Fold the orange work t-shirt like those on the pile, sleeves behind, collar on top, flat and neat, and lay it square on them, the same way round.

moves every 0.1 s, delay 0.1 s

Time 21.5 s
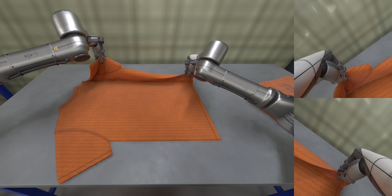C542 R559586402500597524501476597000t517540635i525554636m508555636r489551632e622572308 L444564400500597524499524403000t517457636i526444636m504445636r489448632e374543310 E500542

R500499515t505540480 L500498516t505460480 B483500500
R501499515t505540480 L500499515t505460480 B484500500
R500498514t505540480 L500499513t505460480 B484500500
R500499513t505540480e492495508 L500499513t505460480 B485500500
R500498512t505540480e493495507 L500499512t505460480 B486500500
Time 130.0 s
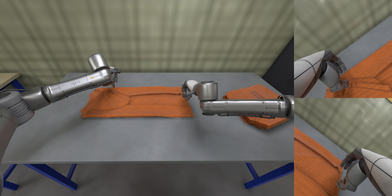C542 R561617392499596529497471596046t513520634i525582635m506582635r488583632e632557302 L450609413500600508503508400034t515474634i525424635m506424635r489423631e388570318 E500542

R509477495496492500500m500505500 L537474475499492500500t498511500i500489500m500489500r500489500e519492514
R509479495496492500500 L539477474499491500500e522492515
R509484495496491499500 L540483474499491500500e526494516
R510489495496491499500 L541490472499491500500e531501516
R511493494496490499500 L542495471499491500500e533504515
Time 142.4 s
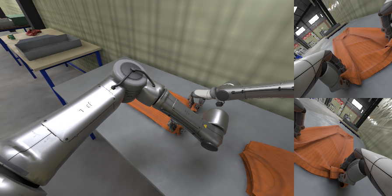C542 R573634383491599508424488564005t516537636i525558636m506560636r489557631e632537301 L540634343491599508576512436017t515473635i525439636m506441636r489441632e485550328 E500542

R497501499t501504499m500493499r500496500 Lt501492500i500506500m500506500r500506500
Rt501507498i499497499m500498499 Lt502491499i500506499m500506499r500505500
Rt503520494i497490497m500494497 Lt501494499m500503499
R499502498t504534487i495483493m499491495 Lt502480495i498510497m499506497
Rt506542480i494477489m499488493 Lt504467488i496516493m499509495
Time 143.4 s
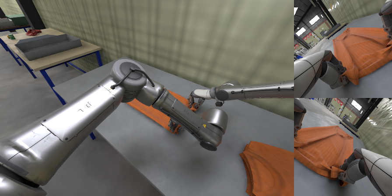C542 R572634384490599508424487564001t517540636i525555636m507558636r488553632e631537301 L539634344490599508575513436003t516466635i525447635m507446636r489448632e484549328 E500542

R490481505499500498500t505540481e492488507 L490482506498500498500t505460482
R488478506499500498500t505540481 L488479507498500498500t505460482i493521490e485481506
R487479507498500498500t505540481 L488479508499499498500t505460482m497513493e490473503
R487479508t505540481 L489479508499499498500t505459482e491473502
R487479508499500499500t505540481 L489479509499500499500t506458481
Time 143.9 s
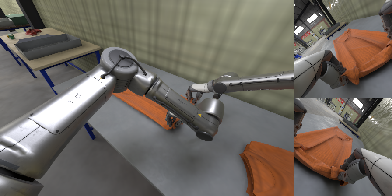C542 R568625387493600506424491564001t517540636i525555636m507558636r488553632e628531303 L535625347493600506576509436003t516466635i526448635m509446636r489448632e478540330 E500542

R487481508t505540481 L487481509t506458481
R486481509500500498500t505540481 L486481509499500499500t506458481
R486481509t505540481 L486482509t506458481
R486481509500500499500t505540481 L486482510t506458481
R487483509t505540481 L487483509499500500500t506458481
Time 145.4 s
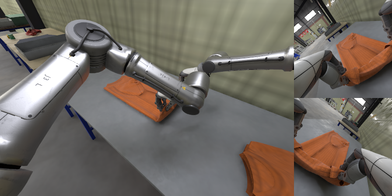C542 R556608397496600503424495564001t517540636i525555636m507558636r488553632e619524310 L523608357496600503576505435003t516466635i526448635m509446636r489448632e462526333 E500542

Rt505540481 Lt506458481
Rt505540481 Lt506458481
R498497500t505540481 L498497500t506458481
R494491503t505540481 L494492503t506458481
R489485506t505540481 L489485507t506458481
R484479509499500499500t505540481 L485479510499500499500t506458481
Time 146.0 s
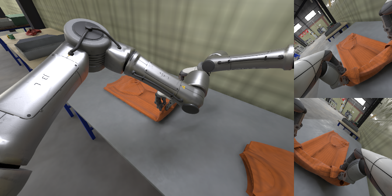C542 R555607398496600503424495564001t517540636i525555636m507558636r488553632e618524311 L522607358496600503576505435003t516466635i526448635m509446636r489448632e461525333 E500542

R482475512t505540481 L482475512t506458481e482484499
R481474514500500499500t505540481i494478490 L481475514499500499500t506458481
R481475514500500499500t505540481 L481476514t506458481
R480475514500500499500t505540481e477494514 L481476514500500499500t506458481
R480476514499500499500t505541480 L480476514500500499500t506458481
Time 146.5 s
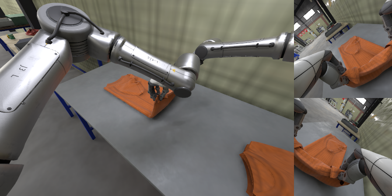C542 R547595405497600502424496564001t517539636i526554636m507558636r488552632e611521316 L514595365497600502576503435003t516466635i526449635m509446636r489448632e451518333 E500542

R479476514t505541480 L479477515499500499500t506458481
R479478514500500499500t505541480 L479477515t506458481
R479478515t505541480 L480478515t506458481
R479478516500500499500t505541480 L480478516t506458481
R479478516t505541480 L478479516500500499500t506458481
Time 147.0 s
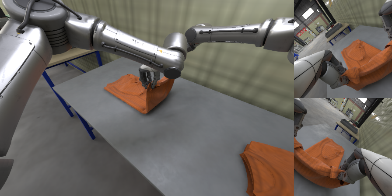C542 R537583413498600501424498564001t517539636i526554636m507558636r488552632e600518322 L504583373499600501576501435003t516466635i526449635m509446636r489448632e441512331 E500542

R478479516t505541480 L477480516t506458481
R477480516501500499500t505541480 L477481516t506458481
R477481516t505541480e461502513 L478481516t506458481e488493496
R479483515500500499500t505541480e459503512 L480483515t506458481
R482485512t505541480 L482485513500500500500t506458481
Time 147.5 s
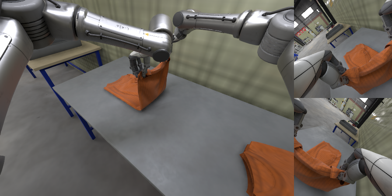C542 R526573423500600500423499564001t517539636i526554636m507558636r488552632e584518328 L493573383500600500576500435003t516466635i526449635m509446636r489448632e432508329 E500542

R486489509t505541480 L486488510t506458481
R491493506t505541480 L491492506t506458481
R496496502t505541480 Lt506458481
Rt505541480 L499498500t506458481
Rt505541480 Lt506458481
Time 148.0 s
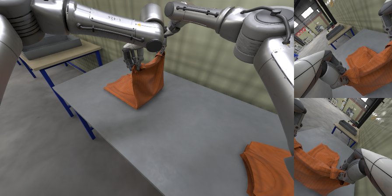C542 R520569428500600500423500564001t517539636i526554636m507558636r488552632e573519331 L487569388500600500576500435003t516466635i526449635m509446636r489448632e428506328 E500542

Rt505541480 Lt506458481
Rt505541480 Lt506458481
Rt505541480 Lt506458481
R501499497t505541480 L500499498t506458481
Rt505541480 L500499498500500499500t506458481
Rt505541480 Lt506458481
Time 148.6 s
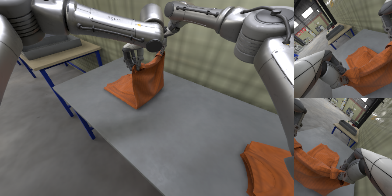C542 R520569428500600500423500564001t517539636i526554636m507558636r488552632e573519331 L487569388500600500576500435003t516466635i526449635m509446636r489448632e428506328 E500542

Rt505541480 Lt506458481
Rt505541480 Lt506458481
Rt505541480 Lt506458481
Rt505541480 Lt506458481
Rt505541480 L500499498t506458481
Rt505541480 Lt506458481
Rt505541480 Lt506458481
Rt505541480 Lt506458481
R500499497t505541480 Lt506458481
Rt505541480 L501499498t506458481
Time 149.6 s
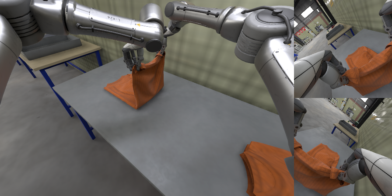C542 R520569428500600500423500564001t517539636i526554636m507558636r488552632e573519331 L487569388500600500576500435003t516466635i526449635m509446636r489448632e428506328 E500542

R501498496t505541480 Lt506458481 B501501500
R502498496t505541480 L502499497t506458481 B502502500
R503499496t505541480 L502499497t506458481 B503503500
R503500495t505541480 L503499496t506458481 B503504500
R504499494t505541480 L503499495t506458481 B503504500
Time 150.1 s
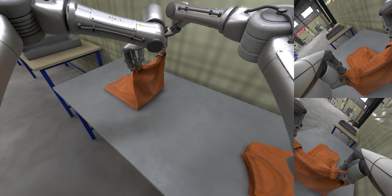C542 R521569427500600500424500564001t517539636i526554636m507558636r488552632e575519331 L488569387500600500576500435003t516466635i526449635m509446636r489448632e429506328 E500542

R504498494t505541480 L504499494t506458481 B503505500
R505498493t505541480 L505499494t506458481 B504505500
R505499493t505541480 L506499494t506458481 B505506500
R506499493t505541480 L506499494t506458481 B506506500
R507499493t505541480 L507499493t506458481 B506507500
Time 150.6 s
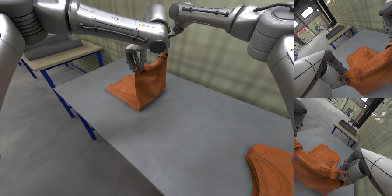C542 R524568424500600500424500564001t517539636i526554636m507558636r488552632e580517329 L491569385500600500576500435003t516466635i526449635m509446636r489448632e430506328 E500542

R507499492t505541480 L507499492t506458481 B506508500
R508498491t505541480 L507499492t506458481 B506509500
R507498490t505541480 L507499491t506458481 B507509500
R508499491t505541480e507497496 L508499491t506458481 B508509500
R509500491t505541480 L510499491t506458481 B508509500
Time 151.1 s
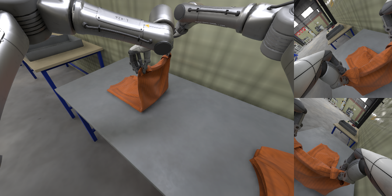C542 R528568421500600500423500564001t517539636i526554636m507558636r488552632e587516327 L495569381500600500576500435003t516466635i526449635m509446636r489448632e433505328 E500542

R510499491t505541480 L510500491t506458481 B508510500
R510498489t505541480 L510499490t506458481 B508511500
R510498489t505541480 L510498489t506458481 B509511500
R510499488t505541480 L510499489t506458481 B509512500
R511499489t505541480 L511500489t506458481 B510512500
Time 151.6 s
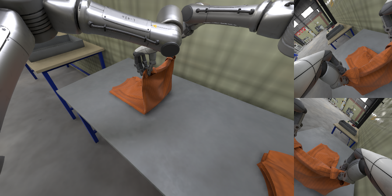C542 R534568416500600501424500564001t517539636i526554636m507558636r488552632e594513323 L500568377500600500576500435003t516466635i526449635m509446636r489448632e437505328 E500542

R512499489t505541480 L511499489t506458481 B510512500
R511498489t505541480 L512498489t506458481 B510512500
R512499488t505541480 L512499489t506458481e513498499 B510513500
R512498487t505541480 L512499488t506458481 B511513500
R512499487t505541480 L512499488t506458481 B511514500
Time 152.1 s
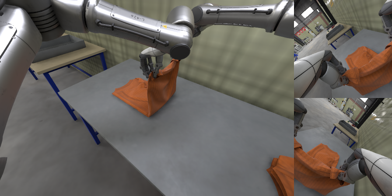C542 R540568411500600501424500564001t517539636i526554636m507558636r488552632e602511318 L507569371500600500576500435003t516466635i526448635m509446636r489448632e442503327 E500542

R513499488t505541480e510497493 L512499488t506458481 B511514500
R512500488t505541480 L512499487499500500500t506458481 B511514500
R512498487t505541480 L512499487t506458481 B511513500
R513498487t505541480 L513499488t506458481 B511514500
R513498487t505541480 L513499487t506458481 B511514500
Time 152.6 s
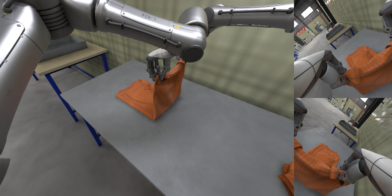C542 R547568405500600501424500564001t517539636i526554636m507558636r488552632e609509312 L514569365500600500576500435003t516466635i526448635m509446636r489448632e448502327 E500542

R513499487t505541480 L513499487t506458481 B511514500
R512499487t505541480 L512499487t506458481 B511514501
R513499487t505541480 L513499488t506458481 B512514500
R513499488t505541480 L513499488t506458481 B512514500
R513499488t505541480 L513499488t506458481 B511514500
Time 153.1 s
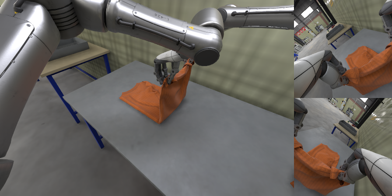C542 R555568399500600501424500564001t517539636i526554636m507558636r488552632e617509307 L521569359500600500576500435003t516466635i526448635m509446636r489448632e455502326 E500542

R513499488t505541480 L512499487t506458481 B511514500
R512498487t505541480e508498491 L512499487t506458481 B511514500
R511498487t505541480 L512499488t506458481 B511513500
R511498488t505541480 L512499488t506458481 B510513500
R512499488t505541480 L512499488t506458481 B510513500
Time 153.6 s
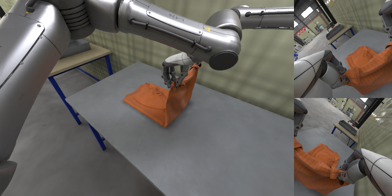C542 R561568393500600501424500564001t517539636i526554636m507558636r488552632e623508300 L528569353500600500576500435003t516466635i526448635m509446636r489448632e461502325 E500542

R512499488t505541480 L512499488t506458481 B510513500
R511498489t505541480 L511499489t506458481 B510512500
R510499489t505541480 L510499490t506458481 B510512500
R510499490t505541480 L510499489t506458481 B510512500
R510499490t505541480 L510499489t506458481 B509511500
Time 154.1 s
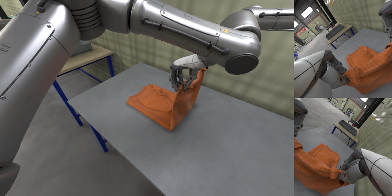C542 R568568387500600500424500564001t517539636i526554636m507558636r488552632e628509294 L535569348500600500576500435003t516466635i526448635m509446636r489448632e467502323 E500542

R509499490t505541480 L509499490t506458481 B508511500
R510498490t505541480 L509499490t506458481 B508511500
R509498490t505541480 L508498491t506458481 B508510500
R507499491t505541480 L508499492t506458481 B508509500
R508500492499500500500t505541480 L508499492t506458481 B507509500
